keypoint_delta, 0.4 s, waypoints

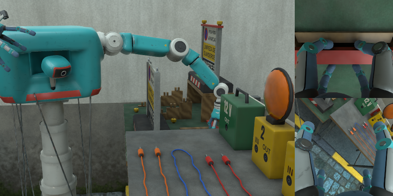R -416 114 1049, 77 61 17, 19 3 -98, 126, tips 0 -73 123, 72 0 123, 0 72 123, -72 0 123. L 356 572 1513, 0 100 0, 77 0 -64, 56, tips 0 35 123, 35 0 123, 0 -34 123, -34 0 123. Base. Camera 1300, 0 25 97, 100 0 0

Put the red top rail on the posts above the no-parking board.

R500500500 L500501500490501510512501492t500493499i491500499m500510499r510500499 B500500500
